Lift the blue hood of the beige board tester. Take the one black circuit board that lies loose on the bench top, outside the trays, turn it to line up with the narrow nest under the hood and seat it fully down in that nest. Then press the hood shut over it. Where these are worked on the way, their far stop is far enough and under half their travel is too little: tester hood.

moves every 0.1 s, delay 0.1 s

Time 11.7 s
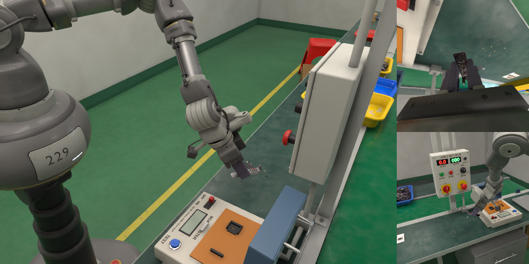C533 R530639413557582503502496600020e470527459

R476484455523553485500
R477488452526553489500e509480469
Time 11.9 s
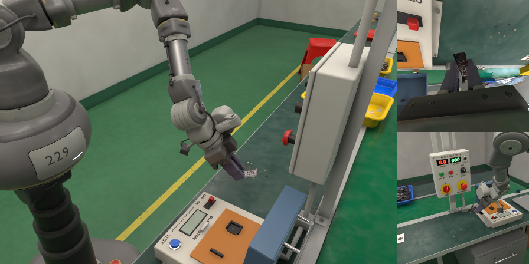C533 R527638408562578497521486597020e471525458

R478492450528553495500
R479496450529553501500
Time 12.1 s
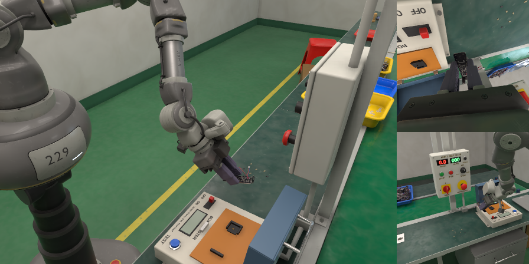C533 R524636401564576491545471584020e472522452

R481500451527554508500
R484504454524553514500
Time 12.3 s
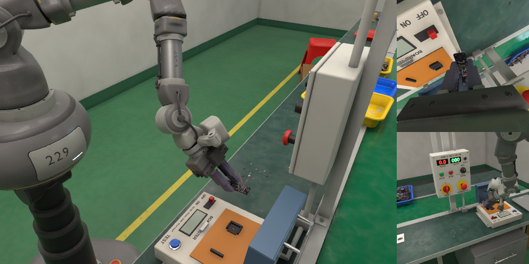C533 R521636393559579486567461564020e474516442

R487506457519553520500
R491507460514552524500
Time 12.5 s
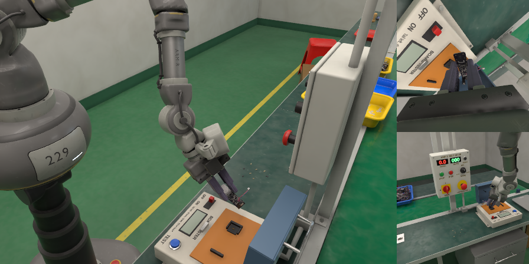C533 R519637386547586481584462538020e474511430

R494507463508553526500
R496508466503553527500
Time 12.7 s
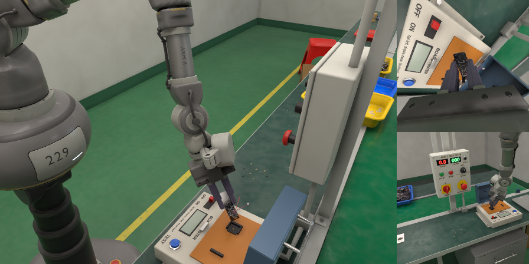C533 R518639379525593474597475505020e474508419

R498511470498553526500e511535470
R500514474494551524500
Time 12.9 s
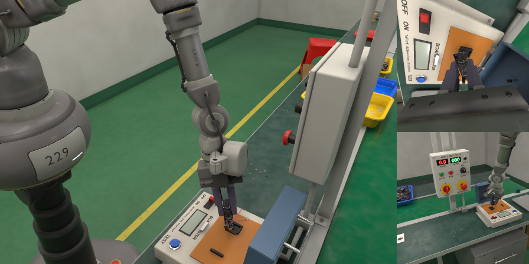C533 R518640375509595471598486485020e475511413

R501517481493543519500
R501519486493533514500
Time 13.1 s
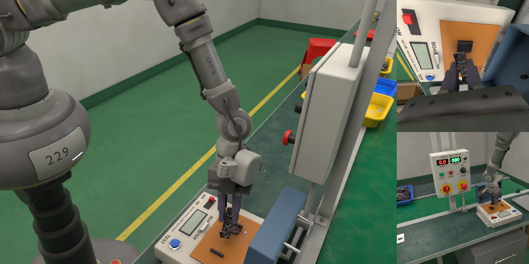C533 R518643371487594467590497456020e478520411

R500517493495520508500
R500513497
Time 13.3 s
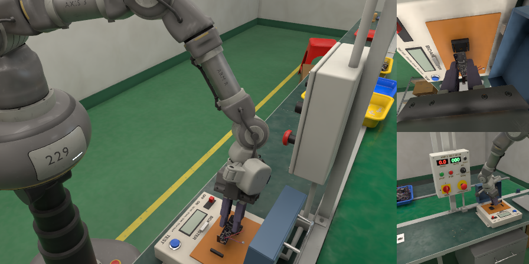C533 R519646370480592467585500448020e479527411

R500508499
R500504500499501500500
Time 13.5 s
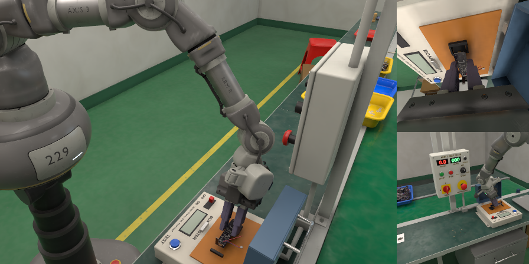C533 R519647370478592466584500445020e480530411

hold
hold
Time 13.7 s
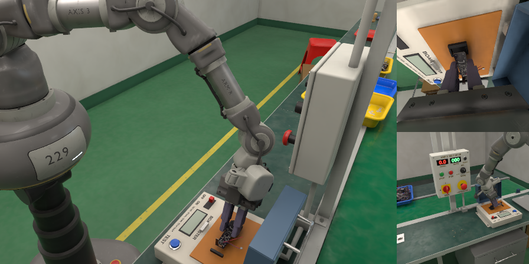C533 R519648370478591466584500445020e480531411

hold
R499502500
R498504499
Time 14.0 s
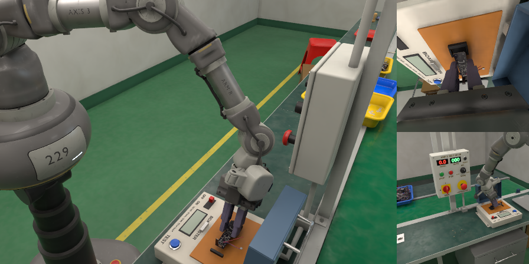C533 R519648370478591466584500445020e480531411

R498506500
R499507500
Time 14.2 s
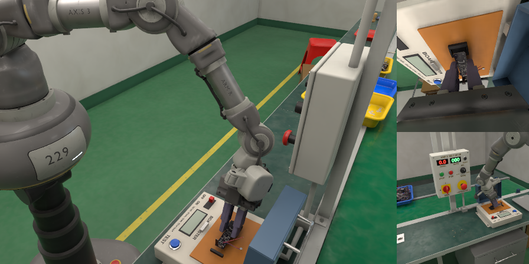C533 R518649370478591466584500445020e480531411

R499507500
R500506500500500500510
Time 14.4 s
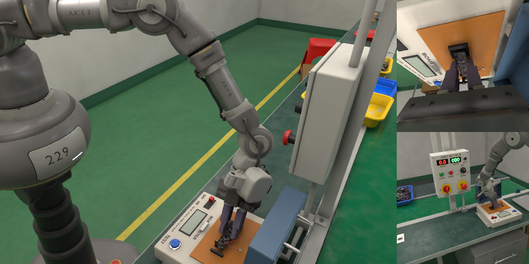C533 R518650370478591466584500445020e480532411

R500504500500500500505
hold
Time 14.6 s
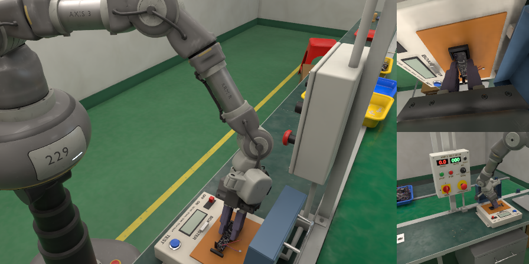C533 R518651370478591466584500445020e480533411

hold
hold
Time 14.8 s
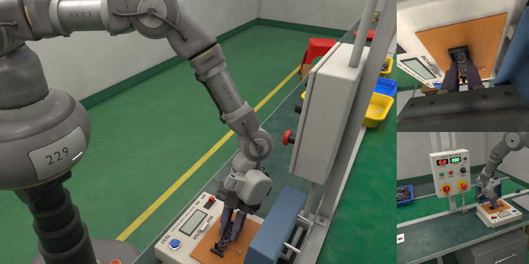C533 R518651370478591466584500445025e480533411

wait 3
R499496501500500499500
R499489501499500498500
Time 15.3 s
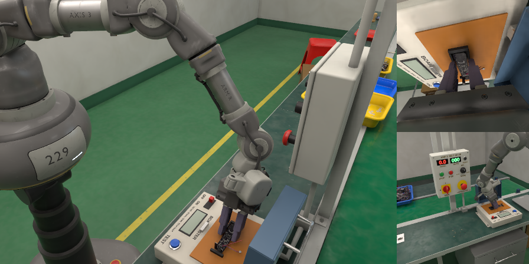C533 R518651370478591466584500445025e480533411

R498473502498499494500
R497456503497498489511
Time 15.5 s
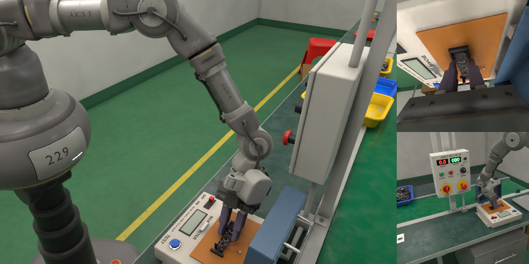C533 R518650370479591465584499445025e480530412

R499439501496497482500
R503427498496495476500
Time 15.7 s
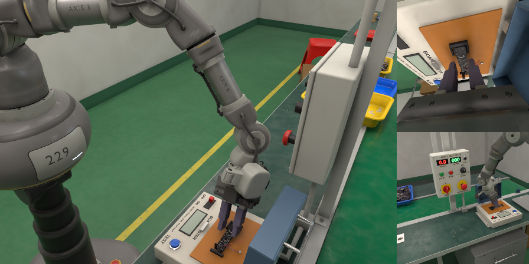C533 R518641370487592463584491447025e478521415

R512422490495494471500
R523423481495493467500
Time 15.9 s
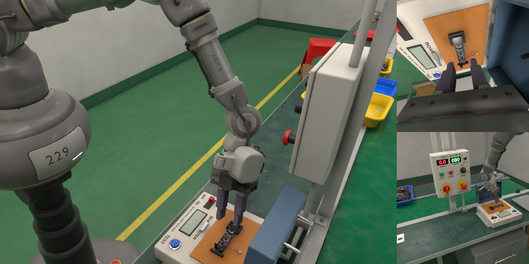C533 R519629370501592461583478450036e474508419

R539431470495493464500
R552443461496492462500
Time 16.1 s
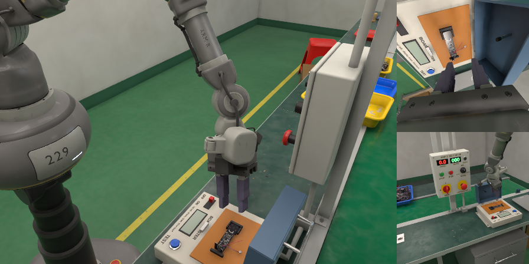C533 R523618366519589459580462453036e470499421

R563461455497492463500
R567477452498493466500e507517470
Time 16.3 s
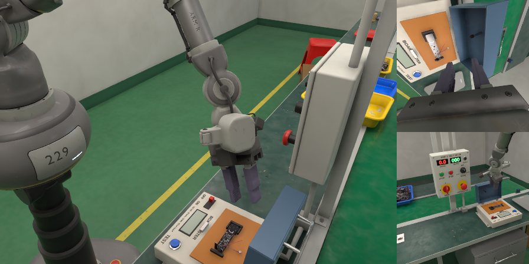C533 R532611360537583459573446457036e469497418

R564494455498494473500e513531467
R556505461499496480500e515538468
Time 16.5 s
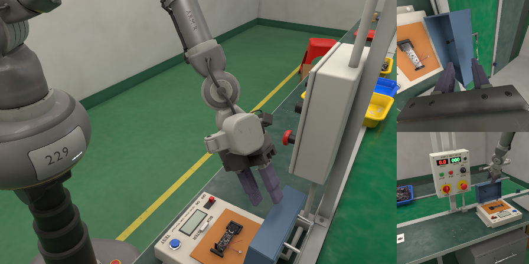C533 R542609353551576460564435460036e470501413

R542511472499497488500
R527511482
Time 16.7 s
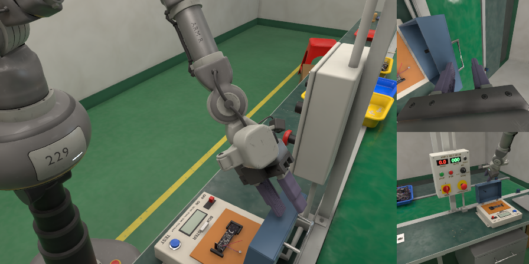C533 R550610348558571461560430461036e473506409

R509511494
R495510503
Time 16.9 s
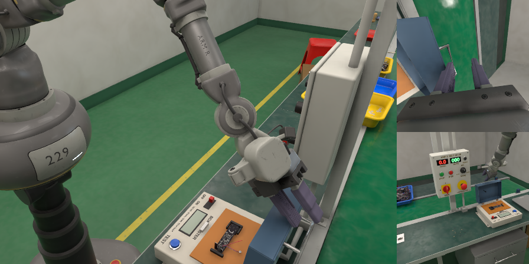C533 R553612346560570461558428462036e474509407

R483505511
R476500516
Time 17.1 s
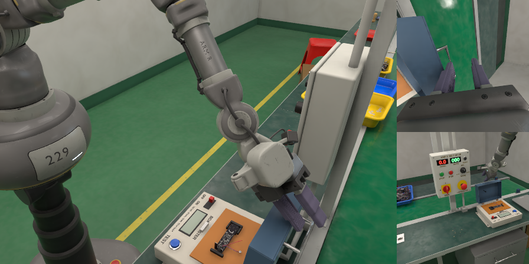C533 R552613346560570461558428462036e474509408

R469496520
R463497525
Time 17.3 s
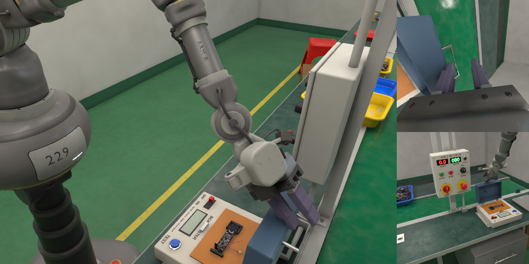C533 R547612349561569461558428462035e473507412

R458502528
R455507530501500502500e495488530
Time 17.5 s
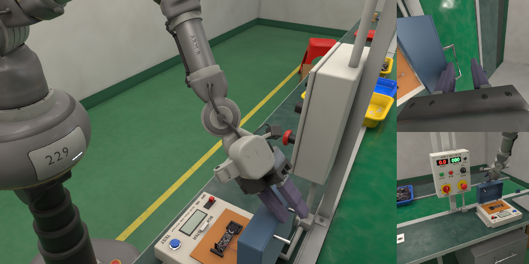C533 R543611352561569461557427462034e472504416

R454515531e497494529
R455522530502500503500e500501528
